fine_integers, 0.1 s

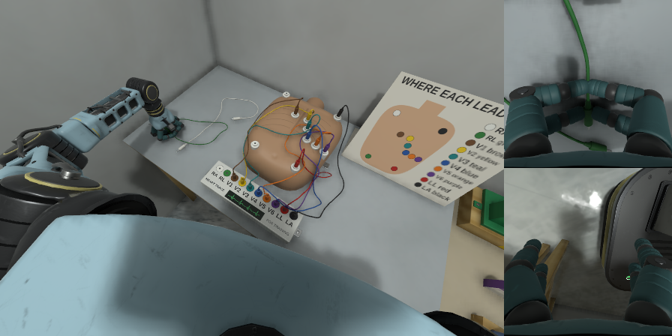R -52 -290 429, -5 0 -100, -5 100 0, 112, tips 19 -66 131, 19 66 131, -19 66 131, -19 -66 131. L 440 498 771, 0 -1 -100, -91 42 -1, 0, tips 19 5 108, 19 -6 108, -19 -10 107, -19 11 107. Base. Head 20 62. Camera 110 22 1359, 44 16 -88, 33 -94 0
-5201,-29033,42856,851,-30934,-9,11170,1857,-6597,13111,1857,6587,13114,-1857,6585,13115,-1857,-6587,13114,44035,49809,77060,16858,-26431,208,0,1858,489,10766,1857,-556,10763,-1857,-1018,10698,-1857,1104,10691,0,0,0,3411,10822

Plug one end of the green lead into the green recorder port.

-5186,-29018,42873,850,-30922,3,11170,1858,-6583,13116,1857,6567,13122,-1857,6567,13122,-1857,-6567,13122,43967,49839,78591,16826,-26378,216,0,1857,-387,10071,1857,852,9572,-1857,385,9705,-1857,-295,9684,5,3,1,3392,10822
